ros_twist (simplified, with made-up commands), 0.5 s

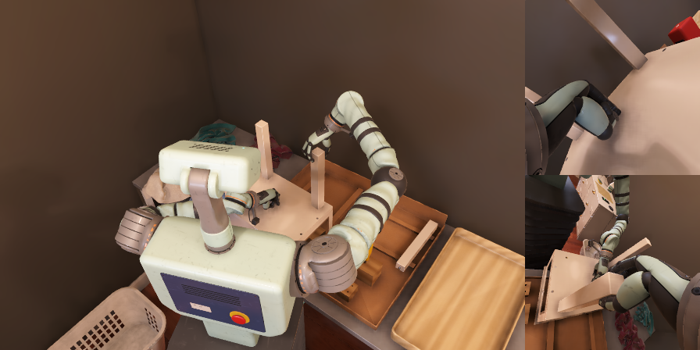R 508 -111 473, 0 1 -100, -39 92 1, 29, tips 10 18 104, 23 57 105, 3 61 104. L 475 35 243, 35 -24 -91, -75 52 -42, 0, tips 18 -37 68, 14 -43 105, 5 -37 62. Base. Camera -488 -314 1373, 67 27 -69, 29 -95 -9

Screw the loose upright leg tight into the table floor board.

right_twist: {linear: {x: 0.000, y: 0.000, z: 0.000}, angular: {x: 0.00, y: 0.00, z: -0.07}}
right_gripper: {position: 0.013}
right_thumb: {thumb_x: 0.007, thumb_y: 0.021, thumb_z: -0.021}
right_index: {index_x: -0.001, index_y: -0.017, index_z: -0.013}
right_middle: {middle_x: 0.000, middle_y: -0.008, middle_z: -0.002}
left_twist: {linear: {x: -0.001, y: 0.000, z: 0.001}, angular: {x: 0.00, y: 0.00, z: 0.00}}
left_gripper: {position: 0.000}
left_thumb: {thumb_x: 0.000, thumb_y: 0.000, thumb_z: 0.000}
left_index: {index_x: -0.001, index_y: -0.002, index_z: 0.001}
left_middle: {middle_x: 0.000, middle_y: 0.000, middle_z: 0.000}
cmd_vel: {linear: {x: 0.000, y: 0.000}, angular: {z: 0.000}}
